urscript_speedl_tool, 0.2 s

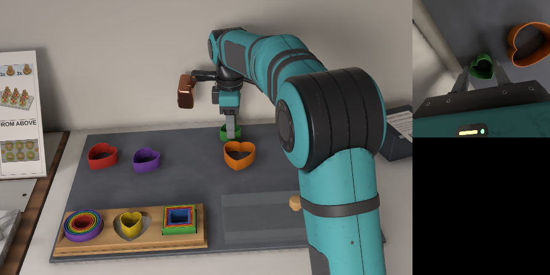R 25 698 1053, 0 100 0, -11 0 -99, 50. Camera 734, -3 57 82, 100 6 0

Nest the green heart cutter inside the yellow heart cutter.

speedl(in_tool([0.000, 0.000, 0.000, 0.00, 0.00, 0.00]), a=5)
rq_move(174)
